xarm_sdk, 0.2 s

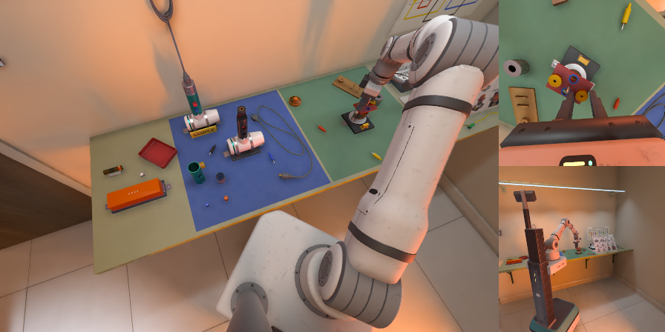R 713 66 108, 0 0 -100, -100 8 0, 29. Base. Head 28 63. Camera -20 179 739, 40 21 -89, 47 -88 0
arm.set_servo_cartesian([712.6, 65.8, 108.5, 180.0, 0.1, -94.4])
arm.set_gripper_position(227)
base.move(0.0, 0.0, 0.0)
head.move(27.8, 63.0)

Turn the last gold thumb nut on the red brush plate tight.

arm.set_servo_cartesian([712.8, 65.8, 112.1, 180.0, 0.1, -87.9])
arm.set_gripper_position(282)
base.move(-0.1, 0.0, 0.0)
